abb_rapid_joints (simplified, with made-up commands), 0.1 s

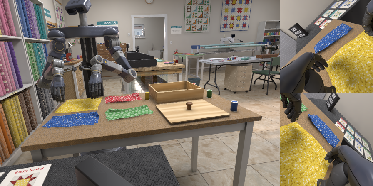R joints 61 28 -87 119 11 -84 29, 436 -131 60, 1 0 -100, 99 14 1, 56, tips 15 12 124, 21 82 125, 4 82 125, -13 83 122, -28 85 109. L joints 36 34 -78 112 9 -88 43, 454 64 67, 2 0 -100, -99 13 -2, 55, tips 15 -12 124, 21 -82 126, 4 -82 126, -13 -83 122, -28 -85 110. Torso joints 563. Base. Camera 1497 207 360, -95 14 -28, 16 99 -5
T_ROB_R: MoveAbsJ [60.7,27.7,-87.0,118.6,11.4,-83.8,29.2], v10, fine, tool0;
T_ROB_R: g_MoveTo 55.6;
T_ROB_R: Set_thumb [15.0,11.7,124.3];
T_ROB_R: Set_index [20.7,82.5,125.4];
T_ROB_R: Set_middle [4.1,82.0,125.3];
T_ROB_R: Set_ring [-12.8,82.8,121.5];
T_ROB_R: Set_little [-27.8,85.0,109.4];
T_ROB_L: MoveAbsJ [36.2,33.7,-77.5,111.9,9.1,-87.8,43.1], v10, fine, tool0;
T_ROB_L: g_MoveTo 55.3;
T_ROB_L: Set_thumb [15.2,-11.7,124.3];
T_ROB_L: Set_index [20.8,-82.1,125.6];
T_ROB_L: Set_middle [3.8,-81.8,125.6];
T_ROB_L: Set_ring [-12.8,-82.8,121.9];
T_ROB_L: Set_little [-27.9,-84.9,109.6];
Set_torso [562.7];
Set_base [0.0,0.0,0.0];

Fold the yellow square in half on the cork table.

T_ROB_R: MoveAbsJ [65.8,25.5,-92.1,119.2,9.3,-82.4,28.4], v300, fine, tool0;
T_ROB_R: g_MoveTo 55.7;
T_ROB_R: Set_thumb [15.0,11.9,124.3];
T_ROB_R: Set_index [21.2,83.0,125.4];
T_ROB_R: Set_middle [3.9,82.4,125.3];
T_ROB_R: Set_ring [-12.8,83.0,121.5];
T_ROB_R: Set_little [-27.8,85.1,109.4];
T_ROB_L: MoveAbsJ [39.3,31.7,-81.7,113.1,7.0,-86.9,43.7], v200, fine, tool0;
T_ROB_L: Set_thumb [15.2,-11.1,124.4];
T_ROB_L: Set_index [20.9,-82.5,125.9];
T_ROB_L: Set_middle [3.8,-81.4,125.2];
T_ROB_L: Set_ring [-12.8,-82.6,121.9];
T_ROB_L: Set_little [-27.8,-85.3,109.5];
Set_base [0.0,0.2,0.0];
